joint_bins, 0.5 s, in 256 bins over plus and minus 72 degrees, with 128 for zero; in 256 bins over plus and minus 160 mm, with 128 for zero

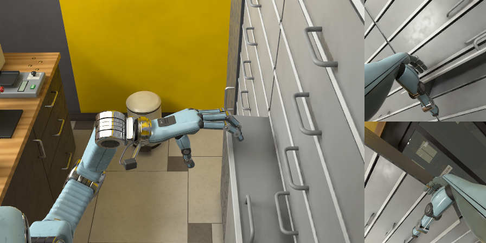R joints 60 65 14 132 -108 80 -46, 406 -128 1763, 23 97 4, 97 -22 -7, 108, tips 16 23 126, 25 155 127, 7 155 127, -11 156 122, -28 156 103. L joints 5 70 57 129 65 -84 31, 393 428 1613, 52 1 -86, -84 -19 -51, 108, tips 16 -23 126, 25 -155 127, 7 -155 127, -11 -156 122, -28 -156 103. Torso joints 709. Camera 342 -381 2363, -2 77 -64, 100 1 -1

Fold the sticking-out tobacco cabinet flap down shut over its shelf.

128 128 128 128 128 128 128 255 128 128 128 128 128 128 128 128 128 128 128 128 128 128 128 126 128 127 128 127 129 121 255 128 128 128 128 128 128 128 128 128 128 128 128 128 128 128 128
